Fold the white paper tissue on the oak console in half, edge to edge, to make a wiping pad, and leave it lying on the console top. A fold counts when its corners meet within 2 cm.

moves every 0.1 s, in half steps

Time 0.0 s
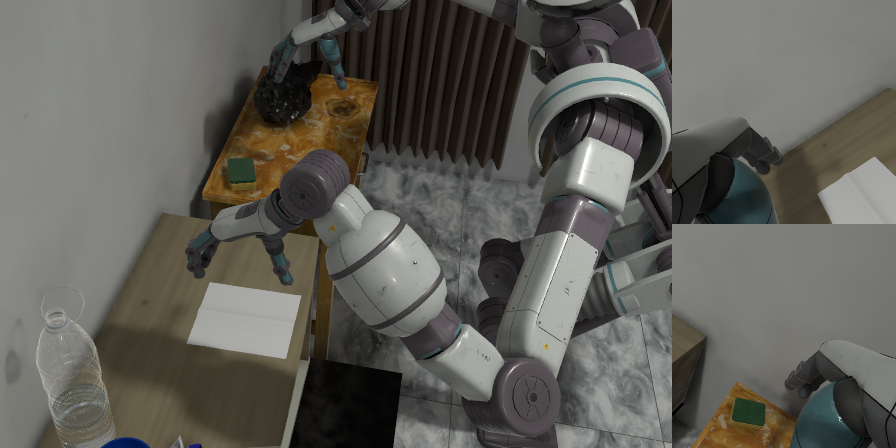C541 R502721614500600500401500516119t521486652i530630654m506630655e571694713 L478727468500600500599500483119t521514652i530370654m506370654e584739418

hold
Li499500500m500502500
Li497500500m500524498
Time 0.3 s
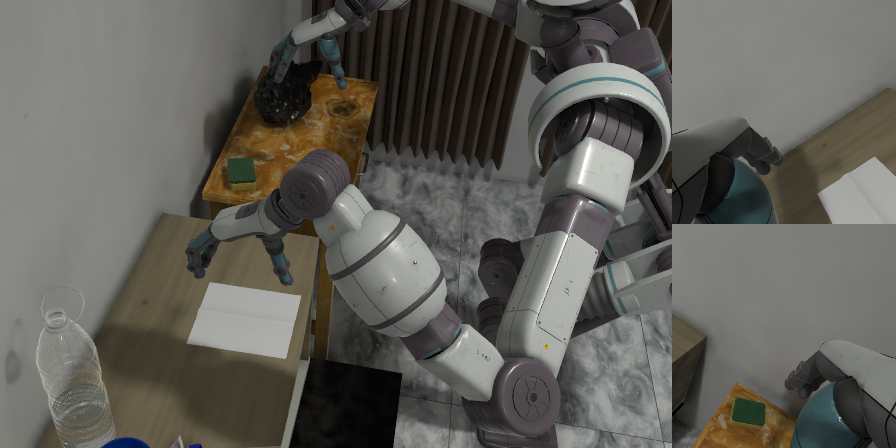C541 R502721614500600500401500516119t521486652i530630654m506630655e571694713 L478727468500600500599500483119t521514652i529370654m506371654e584739418

Li494500500m500554482
Li493500499m502567454
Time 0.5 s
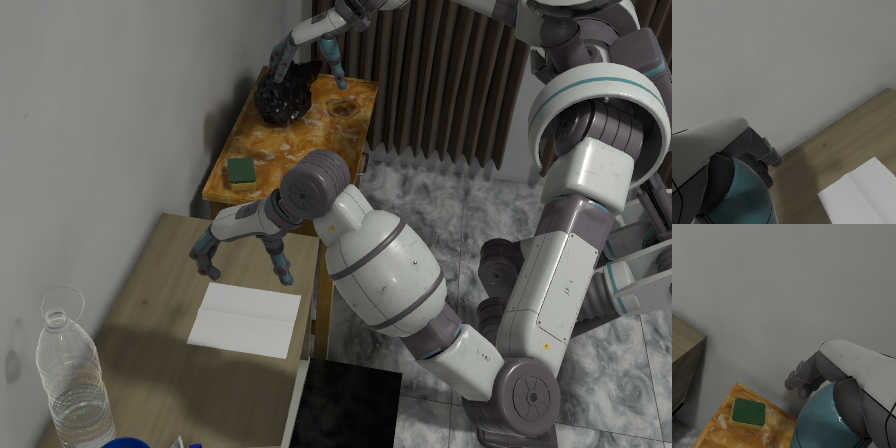C541 R502721613500600500401500516119t521486652i530630654m506630655e571694713 L478727468500600500599500483102t521514652i526371653m506411645e584739418

Lm503549448
Lm502522462
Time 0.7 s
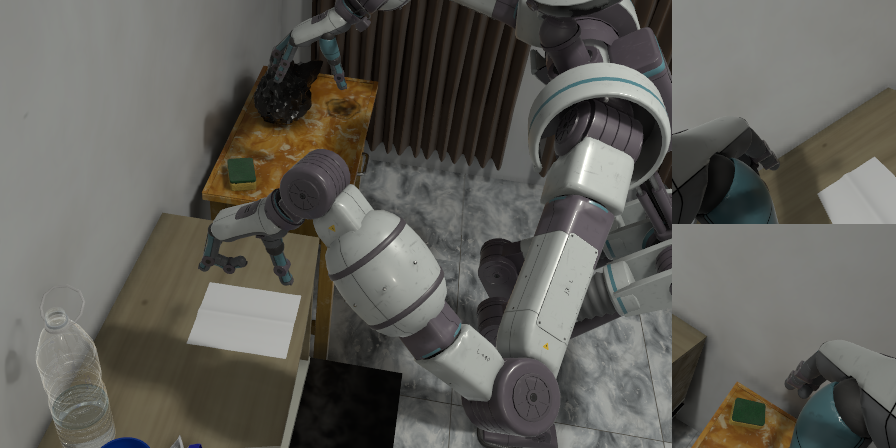C541 R502721613500600500401500516119t521486652i530630654m506630655e571694713 L478727468500600500599500483085t521514652i522374654m508443606e584739418

hold
Lm500502492
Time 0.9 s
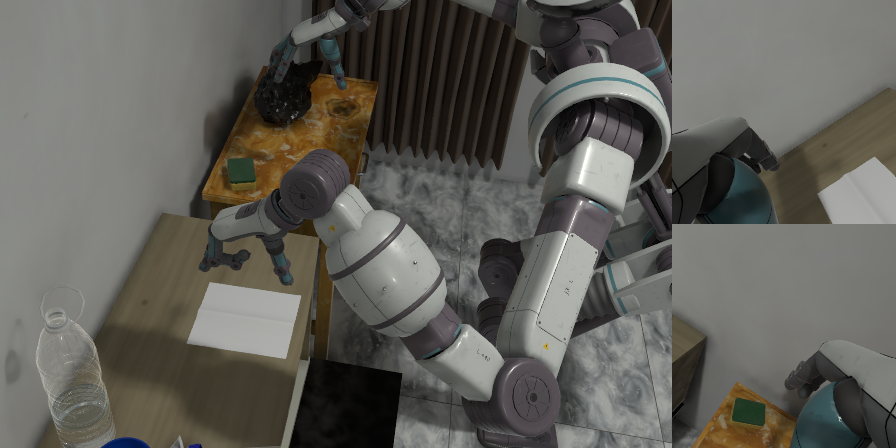C541 R502721614500600500401500516119t521486652i530630654m506630655e571694713 L478727468500600500599500483083t521514652i522374654m508446598e584739418

Lm500500494
Ri499500500m500498500
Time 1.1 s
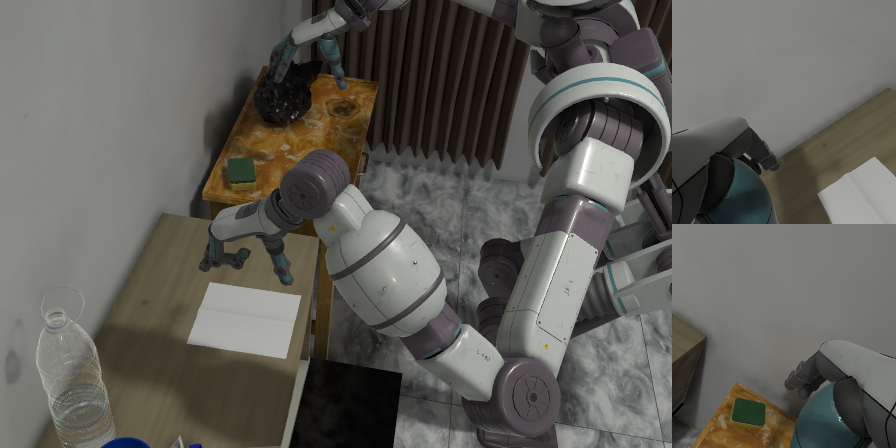C541 R502721613500600500401500516119t521486652i530630654m506630655e571694713 L478727468500600500599500483083t521514652i522374654m508446594e584739418

Ri497500500m500476498
Ri494500500m501446482
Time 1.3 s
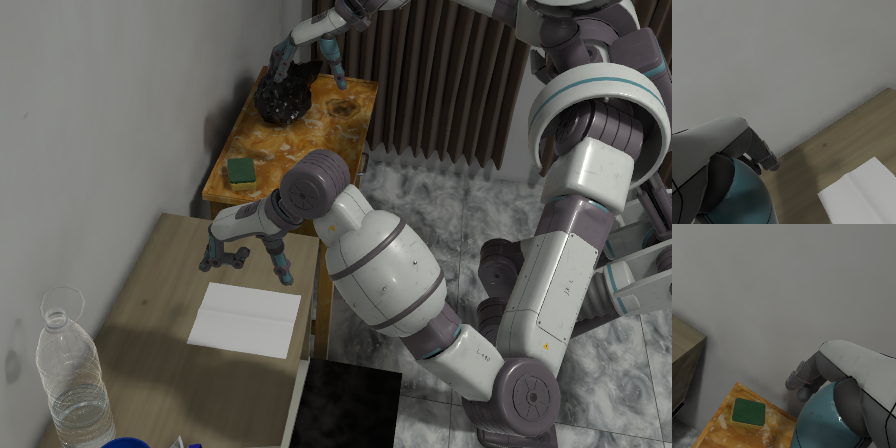C541 R502721614500600500401500516116t521486652i528629654m506616654e571694713 L478727468500600500599500483083t521514652i522374654m508445593e584739418

Ri493500499m502433454
Rm502451448
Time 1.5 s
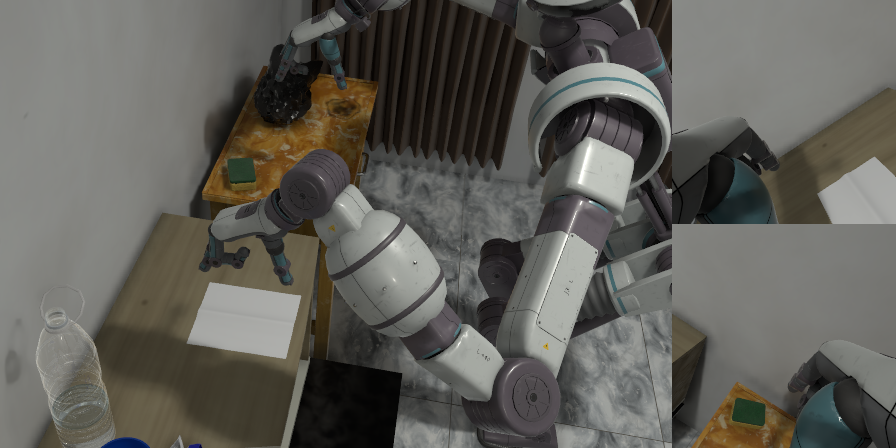C541 R502721614500600500401500516090t521486652i523627654m507566624e571694713 L478727468500600500599500483083t521514652i522374654m508445593e584739418

Rm502478462
hold
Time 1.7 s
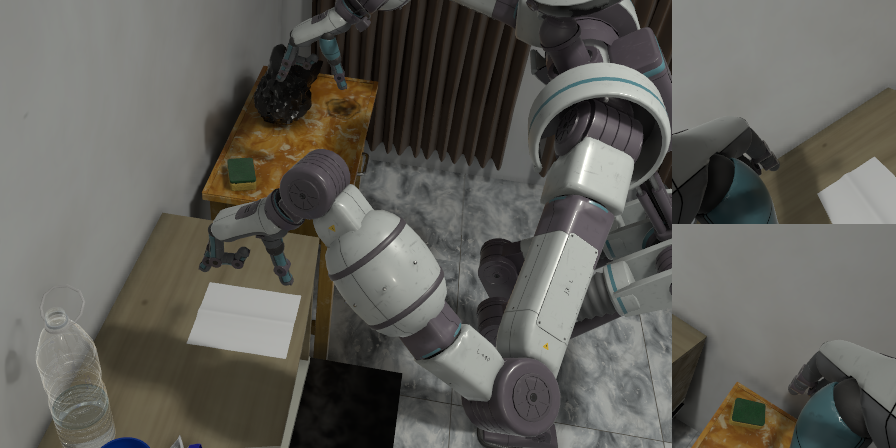C541 R502721614500600500401500516084t521486652i522626654m508555600e571694713 L478727468500600500599500483083t521514652i522374654m508445593e584739418

Rm501498492
Rm500500494 Li499501500
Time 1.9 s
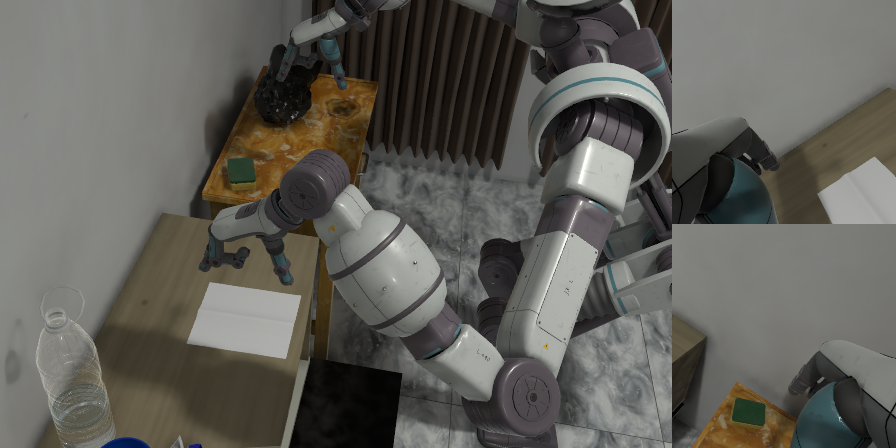C541 R502721614500600500401500516083t521486652i522625654m509554596e571694713 L478727468500600500599500483083t521514652i522375654m508445593e584739418

Rm500500496 L495504505500490500500t500497501i499504500
L489512515500476502500t500493501i500507500
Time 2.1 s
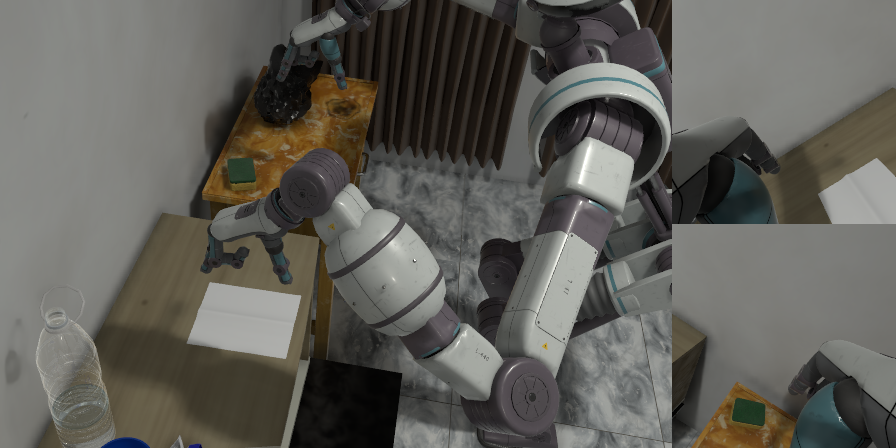C541 R502721613500600500401500516083t521486652i522625654m509554593e571694713 L478727469500600501599500488079t522512652i521381656m508445593e584739418

L480524526502462501500t500490501i500507499
L474534536502454501500t500489501i500507499
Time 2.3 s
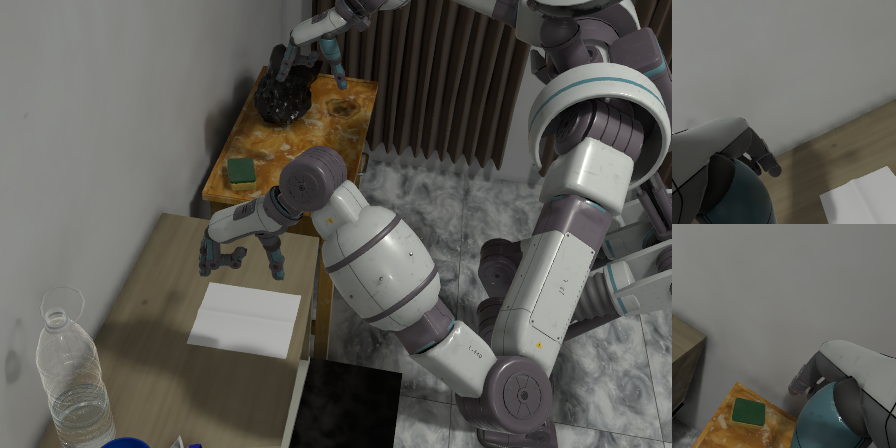C541 R502721613500600500401500516083t521486652i522625654m509554593e571694713 L475730472499600502600501503069t522505653i522385655m508445593e582740420

L469538541501450504500t500490500i500507499
L469542541501448504500t500490500i500504500
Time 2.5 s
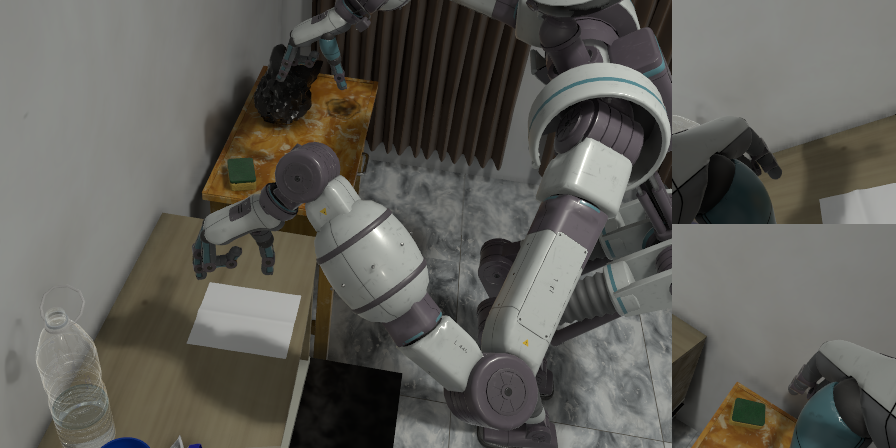C541 R502721613500600500401500516083t521486652i522625654m509554593e571694713 L472735476498600502598502521061t522499653i522389655m508445593e578743423

L471544540501448504500t500490500i500505500
L471546538502448501500t500499500
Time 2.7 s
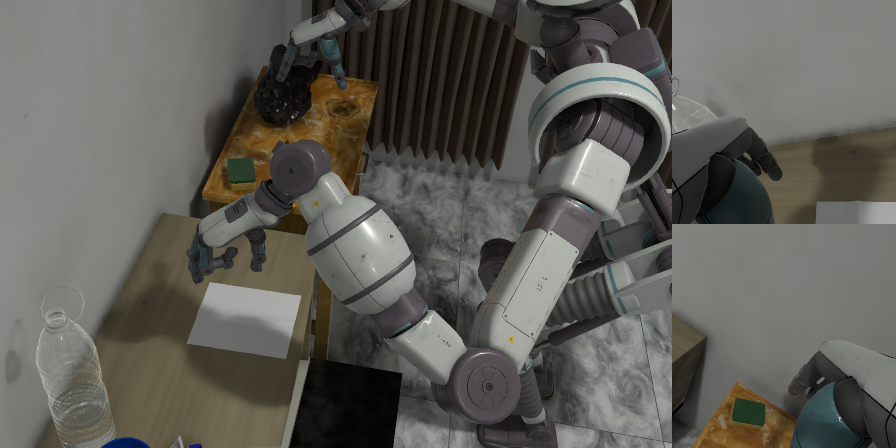C541 R502721613500600500401500516083t521486652i522625654m509554593e571694713 L469739480497600503592502539054t522493653i522392655m508445593e573746428

L473546538502448501500t499500500i500504500m500500498
L474548536500448502500t500499500i500501500m501500500
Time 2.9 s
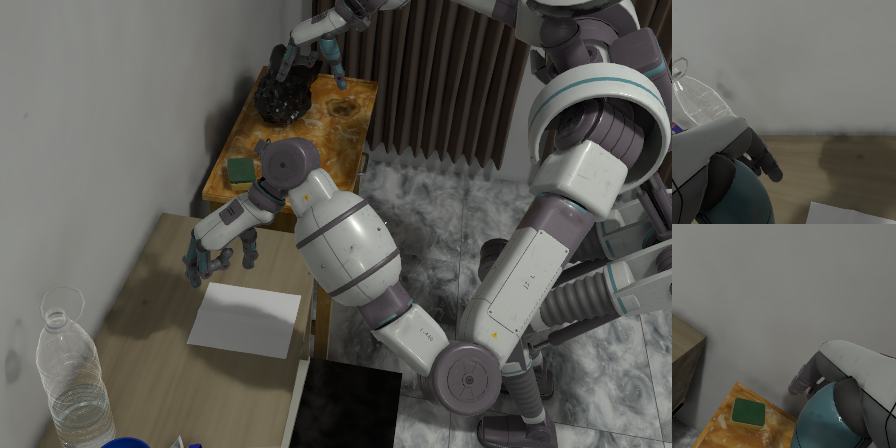C541 R502721613500600500401500516083t521486652i522625654m509554593e571694713 L466744484496600504583501556054t521494653i522394655m508445592e568750435

L478550535501450504500t500498500i500501500
L479548530501454504500t500498500i500502500m500500499e464508538
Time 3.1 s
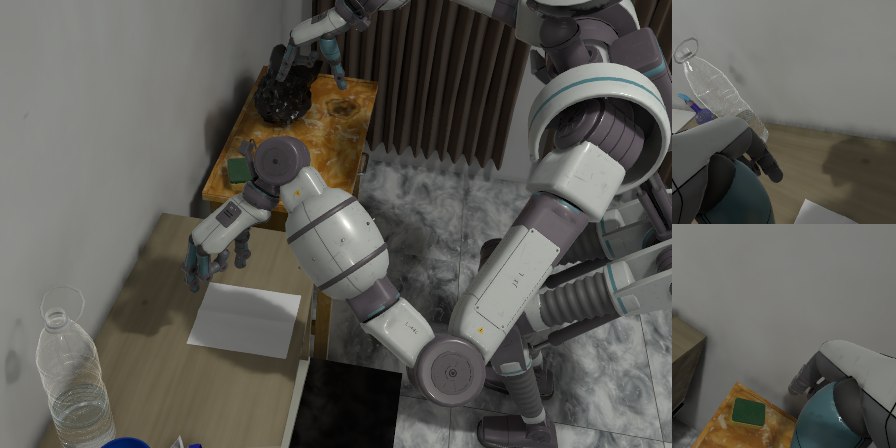C541 R502721614500600500401500516083t521486652i522625654m509554593e571694713 L464749487494600504572501570053t522493653i522394655m509446592e564754441

L480546528500456502500i500499500m500500501e463444485
L483548521500456502500t500498500i500502500m499500500e459392451
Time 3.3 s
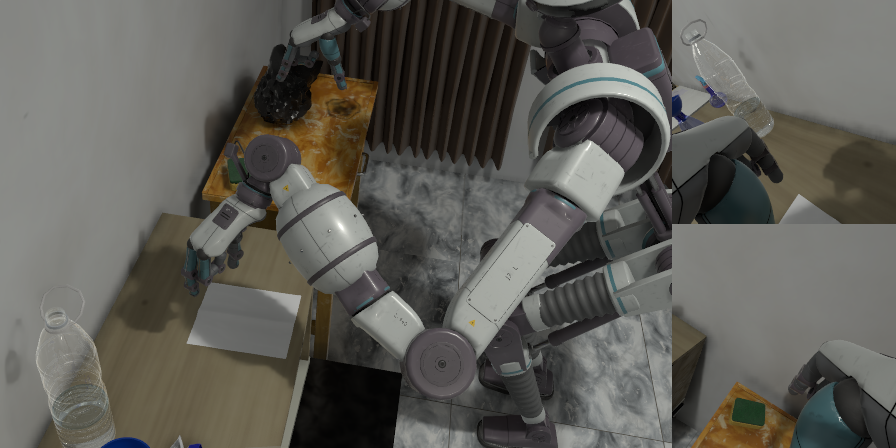C541 R502721614500600500401500516083t521486652i522625654m509554593e571694713 L461754490493600503560502580052t521492653i521394655m509446592e560750441

L487550514502454501500i500499500m500500501e457376451
L490556511504452501500e455386470
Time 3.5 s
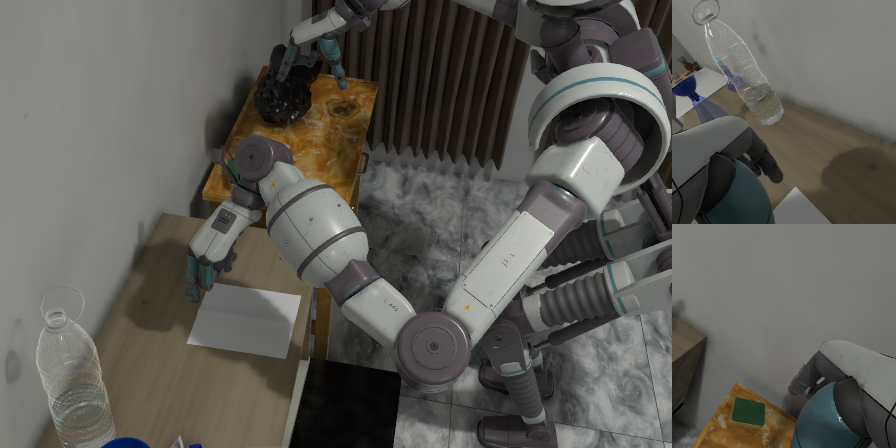C541 R502721614500600500401500516083t521486652i522625654m509554593e571694714 L460760492492600502545502589051t521491653i522394655m508446592e555738436

L492558508504452501500e454402489
L495552503502454501500e457420501
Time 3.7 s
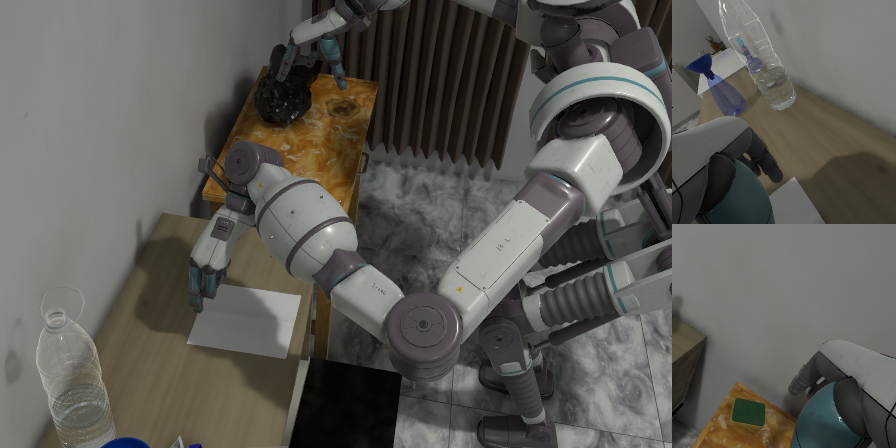C541 R502721613500600500401500516083t521486652i522625654m509554593e571694713 L459766493491600501529501596051t522491653i522394655m509445593e551727435

L496540501502460501500e464438505
L500522500502474501500e479462505
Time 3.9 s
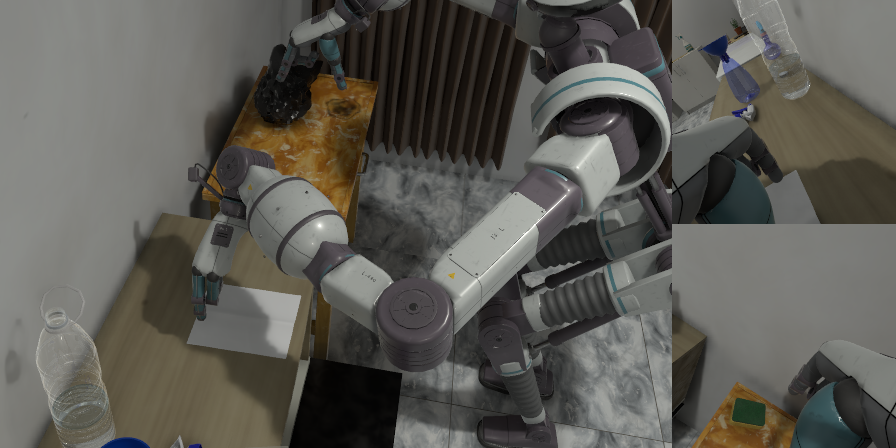C541 R502721613500600500401500516083t521486652i522625654m509554593e571694713 L459770493490600500516501599051t522491653i522394655m509445593e547721435

Le492484502
hold
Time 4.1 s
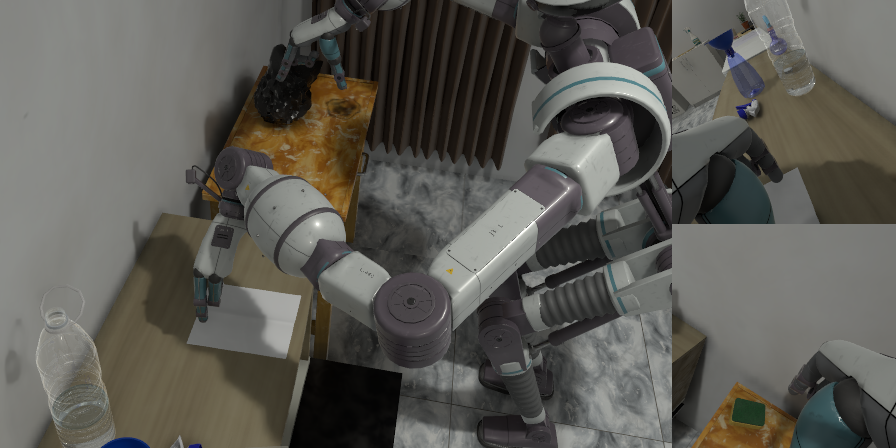C541 R502721614500600500401500516083t521486652i522625654m509554593e571694713 L459770493490600501514501599051t522491653i522394655m509445593e546719436

hold
L500512500
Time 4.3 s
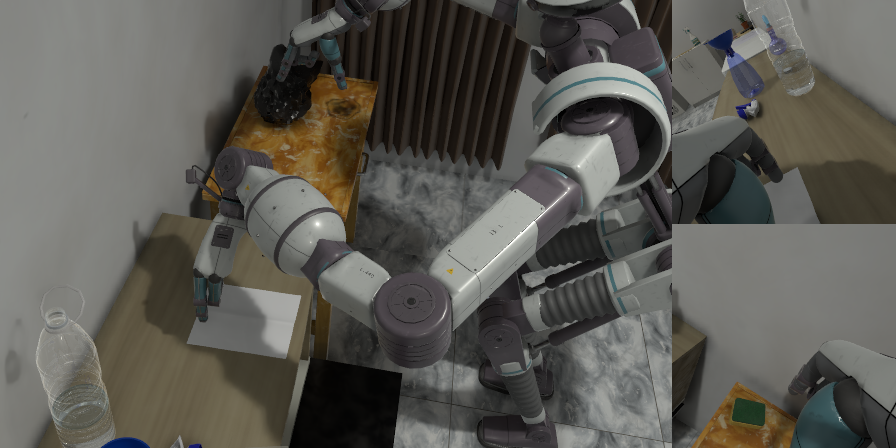C541 R502721614500600500401500516083t521486652i522625654m509554593e571694713 L459770493490600501514501599051t522491653i522394655m509445593e546719436

L502524501
L504532501
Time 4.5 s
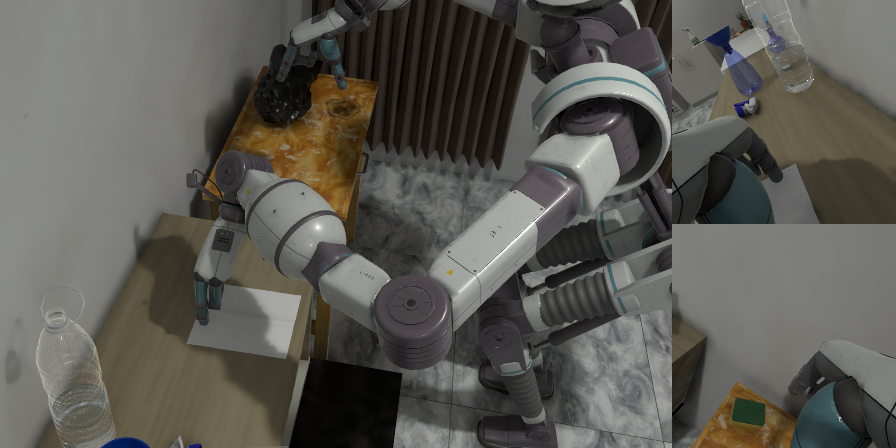C541 R502721614500600500401500516083t521486652i522625654m509554593e571694713 L459773493490600501514500599051t522491653i522394655m509445593e546720436

L504532501
L502528500
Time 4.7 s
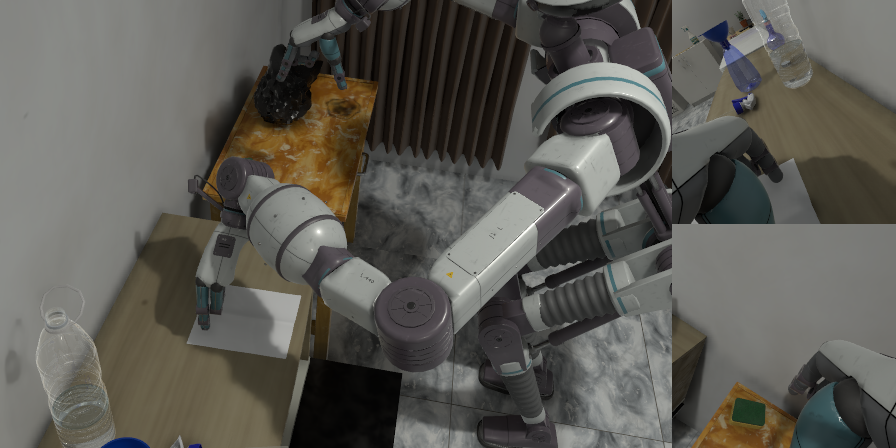C541 R502721613500600500401500516083t521486652i522625654m509554593e571694713 L460777493490600501514500599051t522491653i522394655m509445593e546721436

L500522500
L500518500
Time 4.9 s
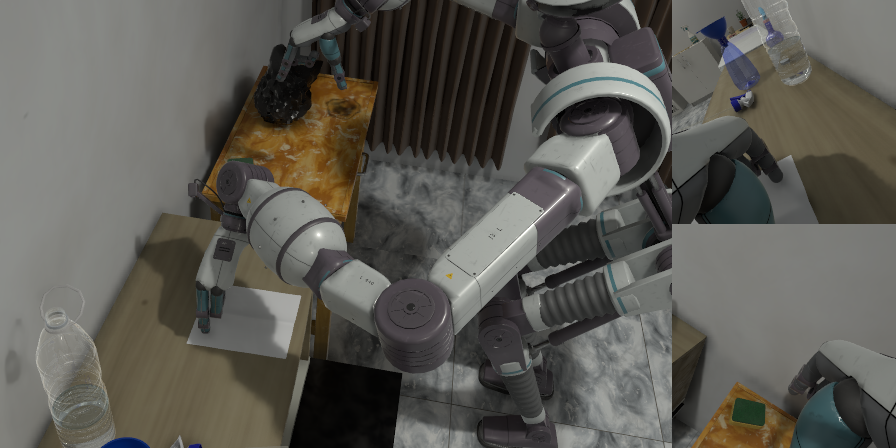C541 R502721614500600500401500516083t521486652i522625654m509554593e571694713 L460778493490600501514500599051t521491653i522394655m509445593e547722436

L500514500
L502512500
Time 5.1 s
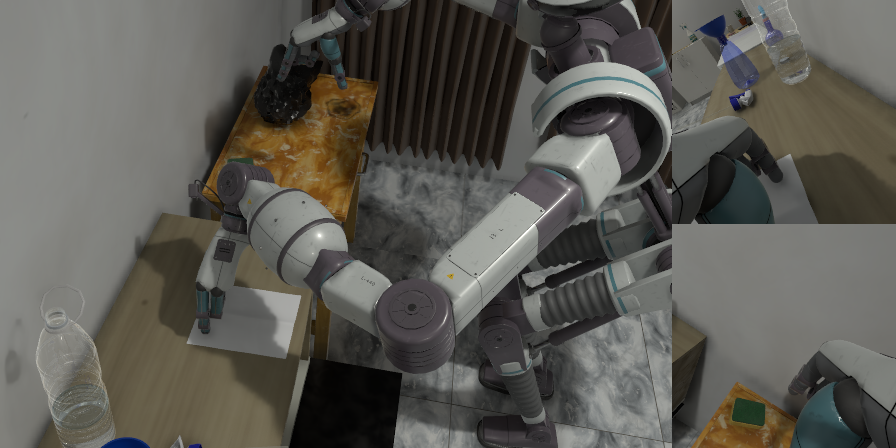C541 R502721614500600500401500516083t521486652i522625654m509554593e571694713 L460779493490599502514500599051t521491653i522394655m509445593e547722436

hold
L500512500
hold
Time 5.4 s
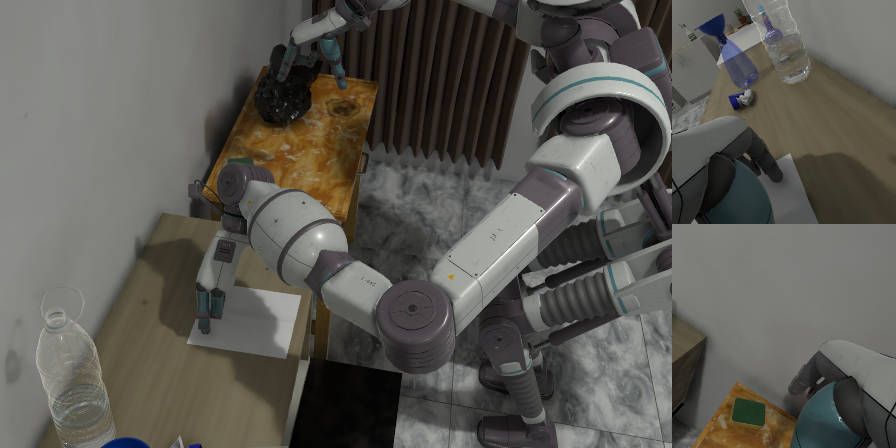C541 R502721614500600500401500516083t521486652i522625654m509554593e571694713 L460779493490599502514499599051t521491653i521394655m509445593e547722436

Rt500501500i499498500 L500512502498502499500
Rt500505501i499494500 L496508509500508498500
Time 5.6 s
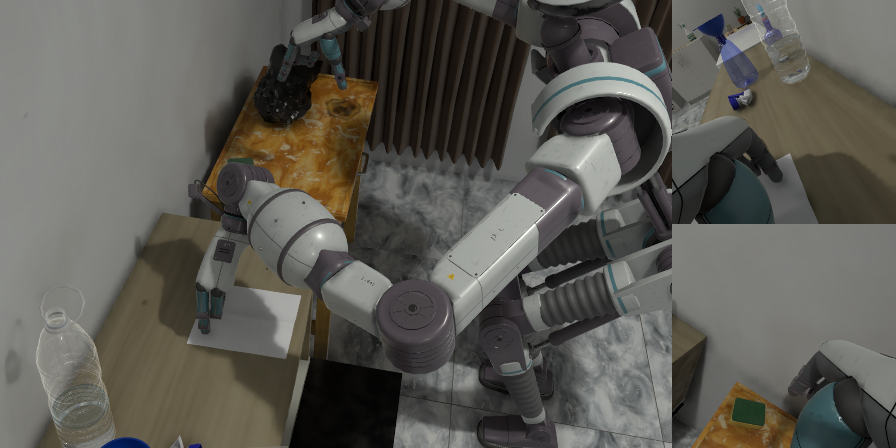C541 R502721614500600500401500516081t522487652i522622655m509554593e571694713 L460779494491600503515499599050t522490653i521393655m509445593e547722436

Rt500508501i500492500 L491506521500516500500
Rt500510501i500493499 L486504535500526500500e493492504
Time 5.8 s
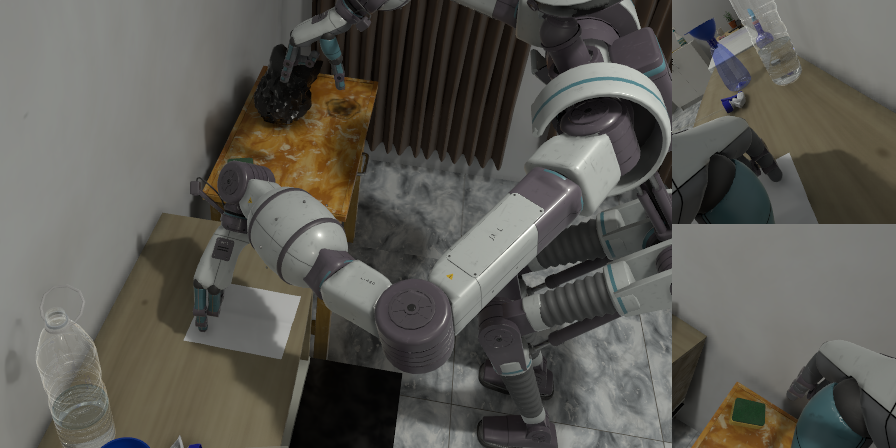C541 R502721613500600500401500516072t522493653i521616656m509554593e571694713 L459779496491599503522499598050t521490653i521392654m509445593e547722436

Rt500510500 L487504545500534500500e491490504
Rt500511500i500495499 L488504551500538500500
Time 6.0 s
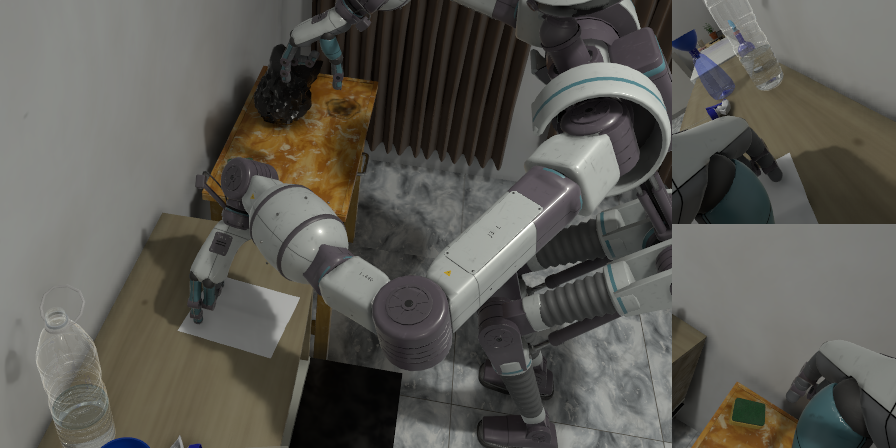C541 R502721614500600500401500516064t522499653i522612655m509554593e571694713 L457779501491600504534499594050t521490653i521393655m509445593e546721436

Rt500511500 L493506553500540500500t500502499
Rt500506500i500496500 L499506552500540500500
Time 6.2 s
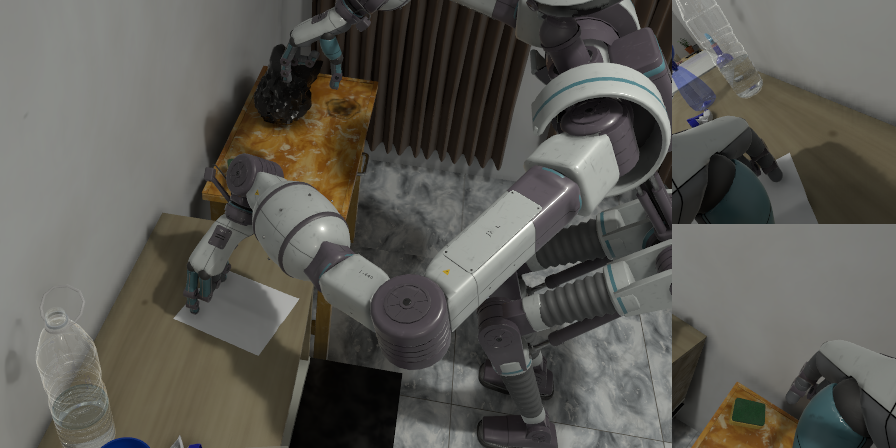C541 R502721613500600500401500516056t522506653i522610655m509554593e571694713 L457779506492600505547499588050t521490653i521393655m509445593e545721437

Rt500501500i500499500 L502506549500540500500t500502500
Rt500502500i500497500m500500498 L508504547500540500500i500502500
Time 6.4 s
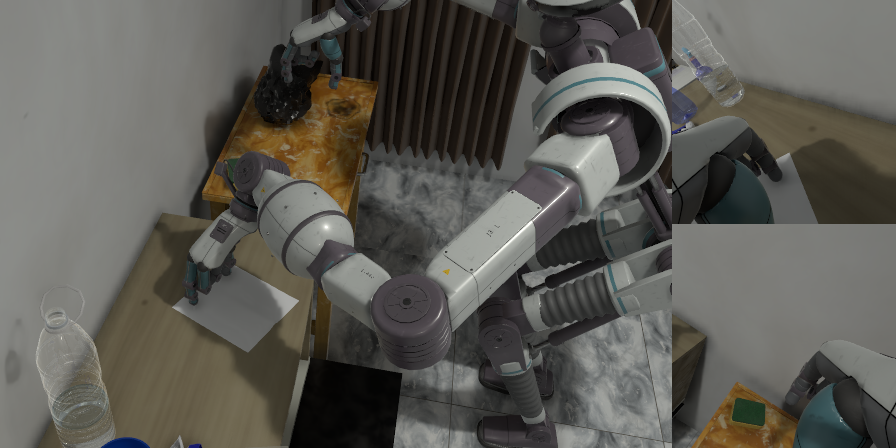C541 R502721614500600500401500516055t522506653i522609655m509554593e571694713 L457779511493600506559500581051t521491653i521392655m509445593e545721437

R497502497t500501500i500499500m500500499 L510504547502538500500e506492490
R486512485498494500500t500503500i500498500 L516506546502538500500e507490488
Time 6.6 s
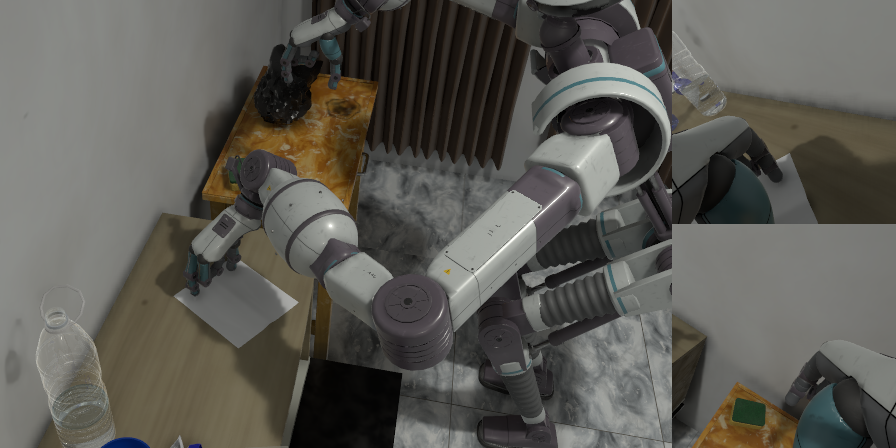C541 R502721613500600500401500516053t522508653i522607655m509554592e571694713 L458778516494600507569499573051t521491653i521393654m509445593e546720436

R472526470498488500500t500503500i500498500m500500499 L520506545500540500500
R453544452498486499500t500502500i500499500m500500501 L525506541500540500500
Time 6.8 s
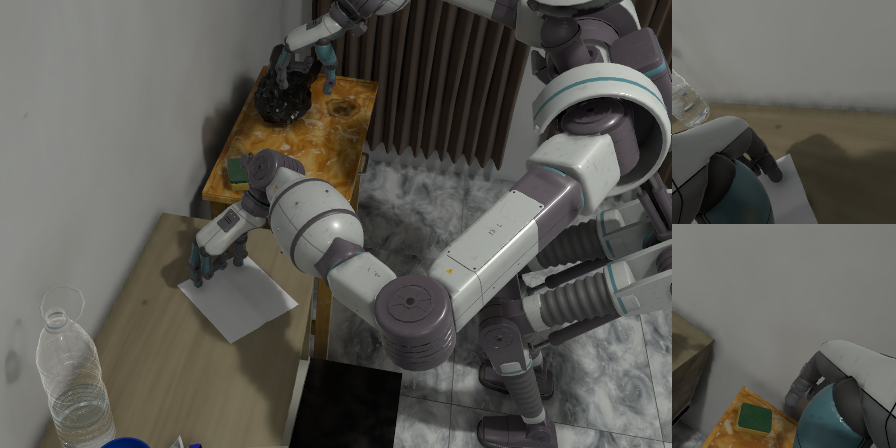C541 R498724609500600499401500511051t522509653i522606655m509554592e569696712 L460778521495600508579500562051t521491653i521394654m509445593e546719435

R440554437498484499500 L528506538502540500500
R436560428496482501500e455532452 L531506531502538500500
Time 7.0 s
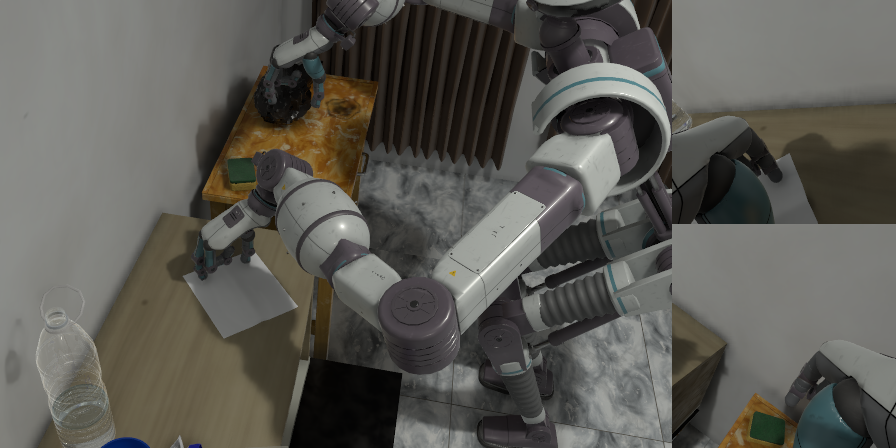C541 R492730602501600498400501505050t522510653i522606655m509554593e564699707 L463778524496600509586499550051t521491653i521393654m509445593e548719433

R438560425496482501500e457532451 L533506531500538500500t500502500
R439558425494482501500e458534449 L529506524500532500500
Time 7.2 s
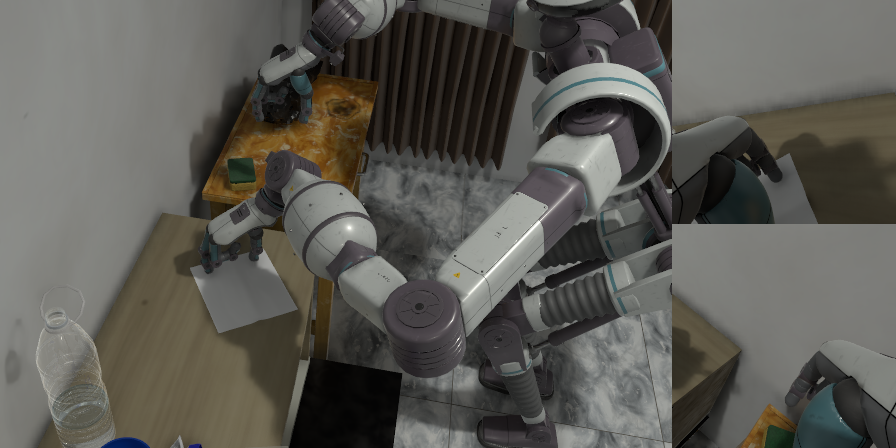C541 R486736594502600497400502498050t522510653i522606655m509554593e560702702 L467778527497600509592500539051t521491653i521393654m509445593e549718432

R443558422494482501500e459534444 L522506515502522500500
R446560419497482503500e460536442 L514498507502512500500
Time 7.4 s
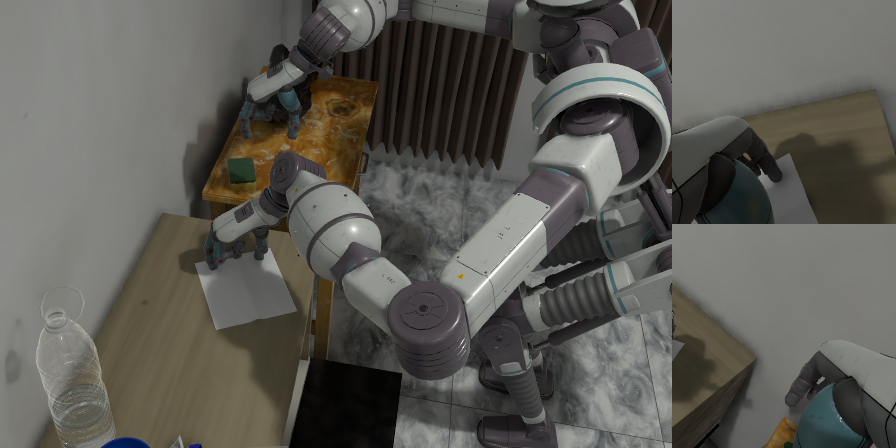C541 R480742586502600496400502492050t522510653i522606655m509554593e555706696 L469778529497600509594499533051t521491653i521393654m509445593e551718430

R448558416497482503500e462534440 L508486498
R452558415494482501500e463536437 L509466477t500499500i501500500
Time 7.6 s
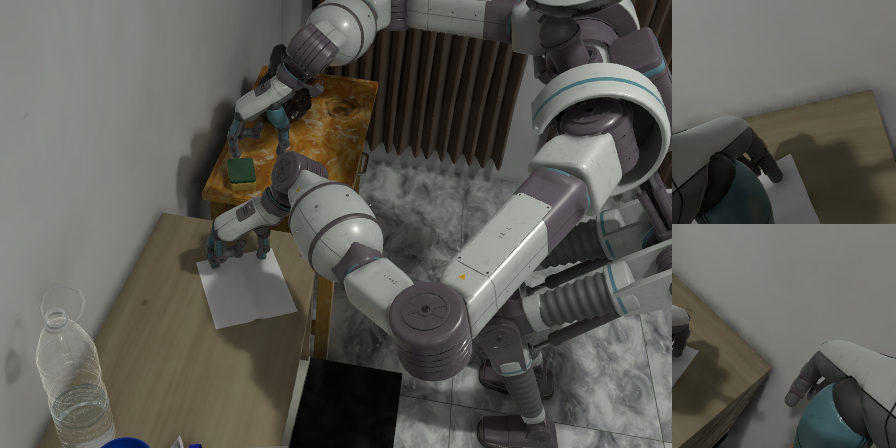C541 R474748577502600495401502485050t522510653i522606655m509554593e551709689 L469777528497600510595499532052t521492653i521394654m509445593e552717429

R457556412494482501500e465534437 L515450455t500499500
R464554408494482501500e468534432 L523458430i500499500
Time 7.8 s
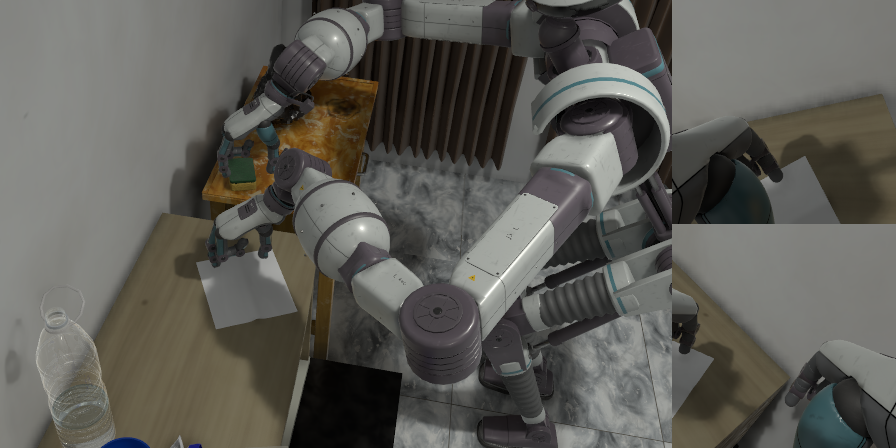C541 R470754568503600493402501479050t522510653i522606655m509554593e547713682 L471771522497600510595500532051t521491653i522394654m509445593e555714425

R469554405495484503500e470532429 L530474414
R477554401497484503500e471532427 L532490405
